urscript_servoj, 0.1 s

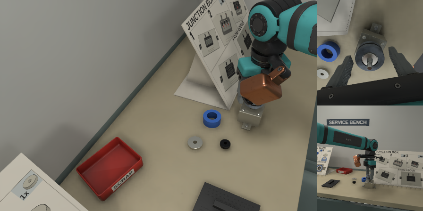R joints 47 -9 108 0 81 -159, 406 -371 88, 0 0 -100, -93 -37 0, 71. Camera 470 150 566, 28 -65 -71, -95 -29 -11
servoj([0.8223, -0.1504, 1.8795, 0.0042, 1.4095, -2.7724])
rq_move(91)

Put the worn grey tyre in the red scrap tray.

servoj([0.8219, -0.1506, 1.8850, 0.0036, 1.4036, -2.7722])
